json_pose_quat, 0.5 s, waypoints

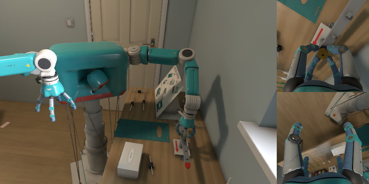R 338 -199 331, -1 0 -100, 20 98 0, 126, tips 0 -73 123, 72 0 123, 0 72 123, -72 0 123. L 475 407 109, 0 0 -100, -73 69 0, 33, tips 0 23 123, 23 0 123, 0 -23 123, -23 0 123. Base. Camera 1049 -148 780, -79 37 -49, 39 92 5
{"right": {"position": [0.338, -0.199, 0.331], "rotation": [0.004, -0.101, -0.995, -0.001], "gripper": 0.126, "thumb": [0.000, -0.073, 0.123], "index": [0.072, 0.000, 0.123], "middle": [0.000, 0.072, 0.123], "ring": [-0.072, 0.000, 0.123]}, "left": {"position": [0.475, 0.407, 0.109], "rotation": [0.003, 0.396, -0.918, 0.001], "gripper": 0.033, "thumb": [0.000, 0.023, 0.123], "index": [0.023, 0.000, 0.123], "middle": [0.000, -0.023, 0.123], "ring": [-0.023, 0.000, 0.123]}, "base": [0.000, 0.000, 0.000]}

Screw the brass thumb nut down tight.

{"right": {"position": [0.337, -0.198, 0.332], "rotation": [0.002, -0.099, -0.995, 0.001]}, "left": {"position": [0.474, 0.407, 0.109], "rotation": [0.003, 0.199, -0.980, 0.000], "gripper": 0.009, "thumb": [0.000, 0.015, 0.123], "index": [0.016, 0.000, 0.123], "middle": [0.000, -0.016, 0.123], "ring": [-0.017, 0.000, 0.123]}}
